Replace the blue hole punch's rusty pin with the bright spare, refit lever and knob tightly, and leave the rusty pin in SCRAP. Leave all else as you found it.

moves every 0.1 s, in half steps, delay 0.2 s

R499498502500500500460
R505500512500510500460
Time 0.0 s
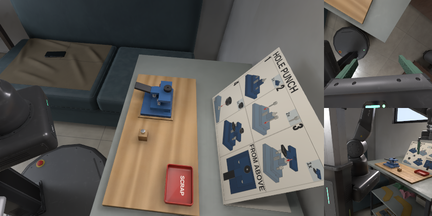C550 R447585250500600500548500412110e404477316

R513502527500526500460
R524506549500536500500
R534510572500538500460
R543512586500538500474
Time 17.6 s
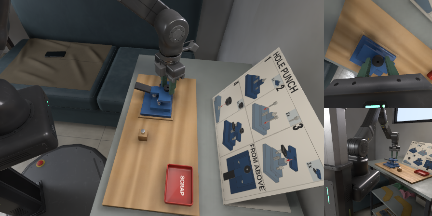C550 R509626376500600500537500407038e446499368

R498498499501602498500
R498498499501604498500
R498498499502604501500
R498500499502602501500
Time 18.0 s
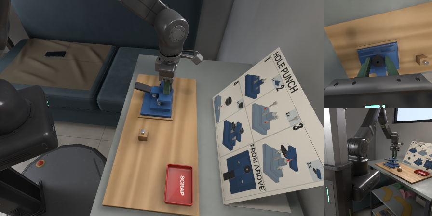C550 R509626376501600500460500409038e446499368

R498500499500602500500
R497498501500604500500
R499498502501604498500
R500498500501602498500
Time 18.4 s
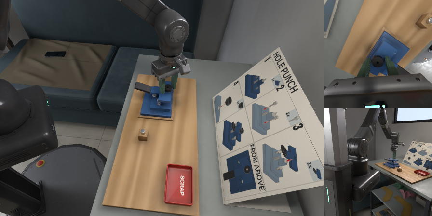C550 R509626376500600500403500474038e446499368

R498498499500602500500
R498498499500602500500
R497500501500596500479
R497500501500562500500
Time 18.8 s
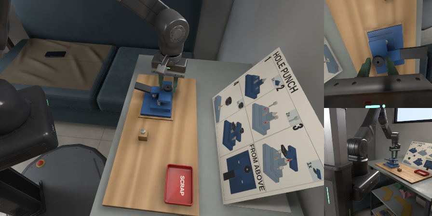C550 R509626376500600500409500542038e446499368

R498498499501526498500
R498498499
R498498499500500500500
hold
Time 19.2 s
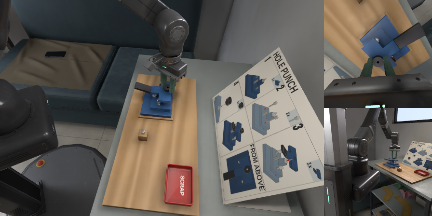C550 R509626376500600500425500566027e446499368

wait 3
R498498499500456500500
R498498499500412500500
R498498499500398500500
R498498499500396500500
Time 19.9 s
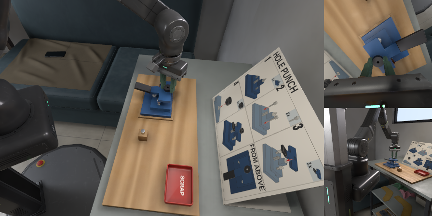C550 R509626376500600500407500538027e446499368

R498498499500396500500
R498498499500396500500
R498498499500396500500
R498498499500398500500
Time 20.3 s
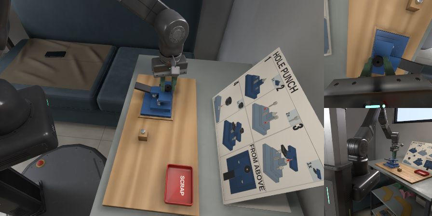C550 R509626376500600500413500451027e446499367

R498498499500398500500
R498498499500396500500
R498498499500396500500
R498498499500396500500
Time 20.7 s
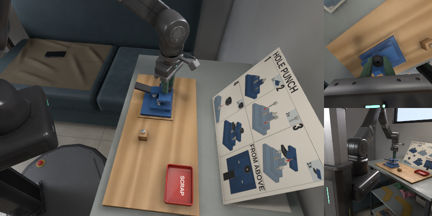C550 R509626376500600501474500404027e446499367

R498498499501396498500
R498498499501396498500
R498498499500396500500
R498498499500396500500
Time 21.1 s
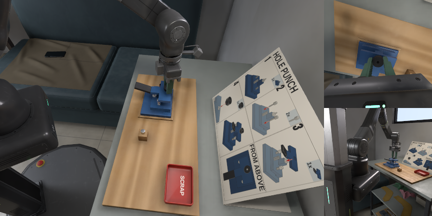C550 R509626376499600500542501409027e446499367

R498498499500398500500
R498498499500398500500
R498498499501396498500
R498498499501396498500
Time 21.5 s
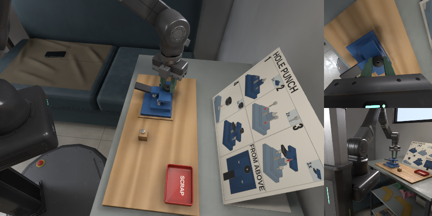C550 R509626376499600500594501466027e446499368

R498498499500396500500
R498498499500396500500
R498496499500396500500
R498496499501396498500
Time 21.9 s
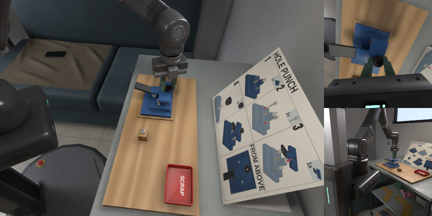C550 R509626376499600500585501553027e446499368

R498496499501396498500
R498496499501398498500
R498496499501398498500
R498496499501404498511
